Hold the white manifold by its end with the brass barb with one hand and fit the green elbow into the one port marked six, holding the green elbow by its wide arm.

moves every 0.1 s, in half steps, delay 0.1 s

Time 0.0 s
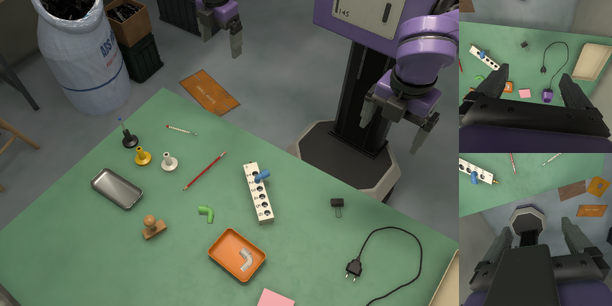C554 R483655446500600500426500567094e498594528 L567650364500600500574500433094e643597401

hold
R500504500 L500504500
R500512500e500512500 L500512500e500512500
R500528500e500528500 L500528500e500528500
R500542500e500544500 L500544500e500544500
R500558500e500554500 L500558500e500554500
R500566500e498558500 L500566500e502560498
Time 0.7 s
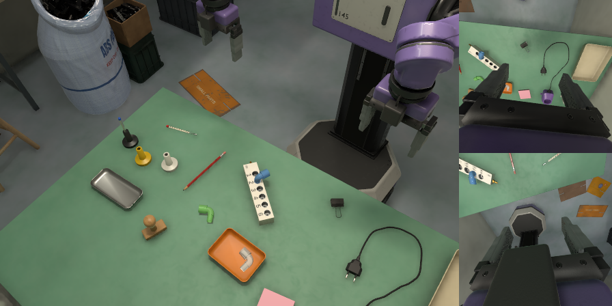C554 R483660446500600500426500567094e498599528 L567655364500600500574500433094e643602400

R500566500e498558500 L500566500e502560498
R500560500e498556500 L500560500e502558498
R500556500e500554500 L500556500e500554500
R500552500e500554500 L500552500e500554502
R500554500e500556500 L500554502e500554502
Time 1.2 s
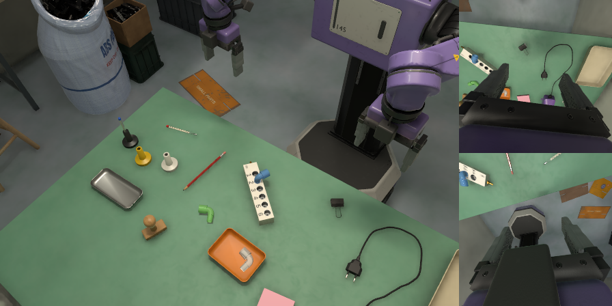C554 R483674446500600500426500567094e498610528 L567669364500600500574500433094e643614400

R500554500e500556500 L500554500e500556502
R500558500e500556500 L500558500e500556500
R500556502e500556500 L500556500e500556500
R500556502e500556500 L500556500e500556500
R500554500e500556500 L500554500e500556500
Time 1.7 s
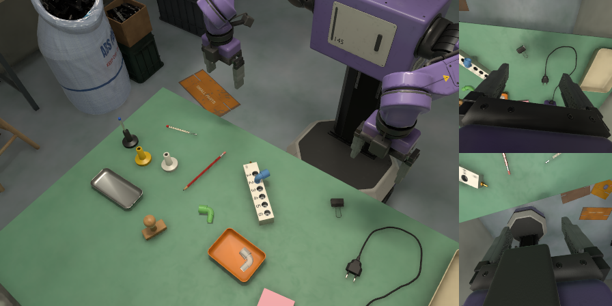C554 R483684446500600500426500567094e498622528 L567679364500600500574500433094e643625400

R500554500e500556500 L500552500e500556500
R500550500e502554500 L500550500e500554500
R500544500e502552502 L500544500e498552502
R500530500e502542502 L500532500e498540502
hold
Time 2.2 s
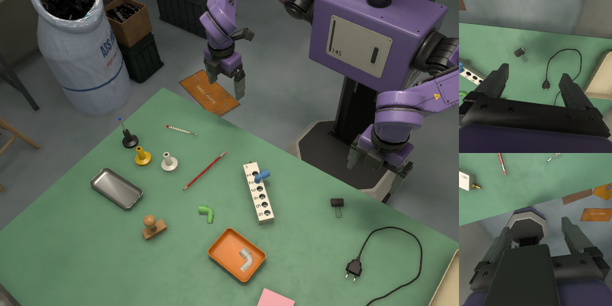C554 R483694446500600500426500567094e498632528 L567689364500600500574500433094e643636400

L500506502
hold
hold
hold
R503504491498494500500 L490502500502494502500
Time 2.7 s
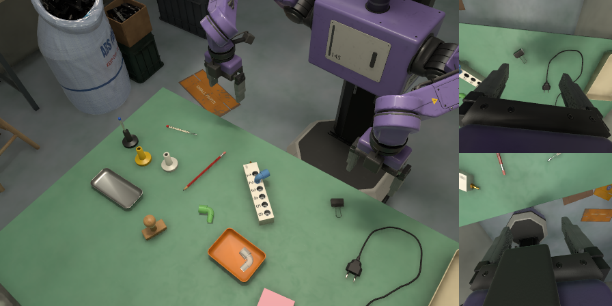C554 R483695446500600500426500567094e498634528 L567690364500600500574500433094e643637401

R506506479494488501464 L478506502507488503460
R513510459490476502500 L456510504511478506460
R518514440486468502500 L438514503516468509460
R522518427482460503500 L424516505520462513469
R523518423480456503500 L419518504521458515500
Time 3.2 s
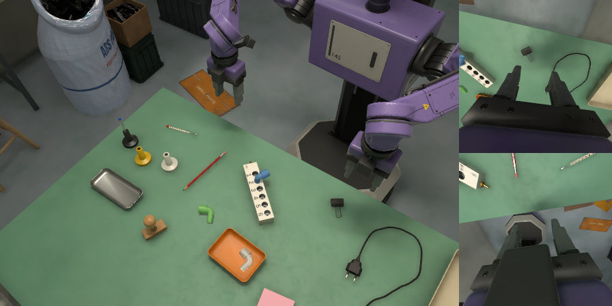C554 R486697438499600494416503555058e497635524 L558692365495600508583508445030e635637400

R523518421480456503500 L418518504521456515500
R525518421480456503500e481530463 L418516504521456515500
R525520421480456503500 L416516507523456514500
R524520419478454504500 L416518505523456514500
R524518419478454502500 L416518505523456514500e455530488
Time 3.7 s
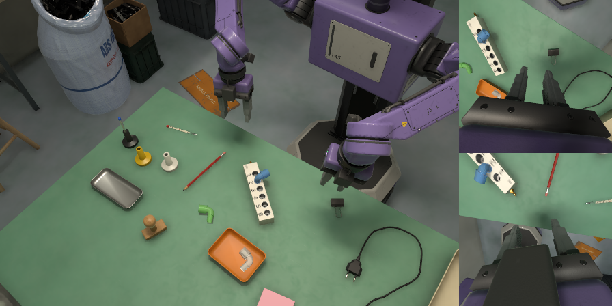C554 R490701422501598481404506526058e494641516 L542696366482597519594522475031e624641398

R525518421478454502500 L416516505521456515500
R525522421480456501500 L418516504521456515500
R523532425480456503500 L418516504521456515500
R519552434480458503500 L418516504521456517500
R517568444480460503500 L416516505521456517500
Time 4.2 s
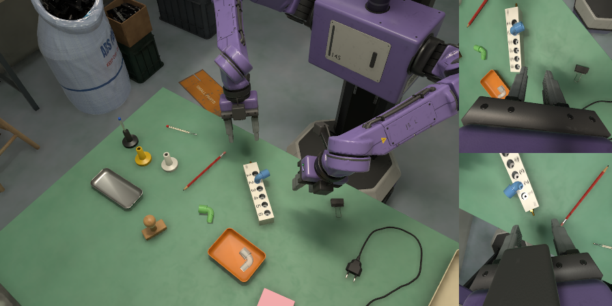C554 R495706407508595469400506494058e492648507 L525699367467591525594532508031e615646397

R510570462484470503500e477550482 L416516505521456515500
R506560477488478502500 L416516505523456514500
R502540489 L416516505523456514500
L418516504523456514500
L418516504521456515500
